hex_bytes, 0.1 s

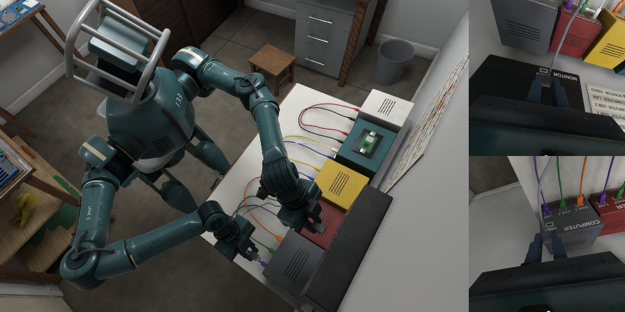R -79 820 130, 37 88 -29, 62 0 79, 19. L 93 692 175, 38 89 -26, 57 0 82, 19. Base. Camera 982, -14 86 48, 99 15 0

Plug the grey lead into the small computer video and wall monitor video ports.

7FB80080E7EC7FB7F2FFC7F78038178147FB813FFF800800800
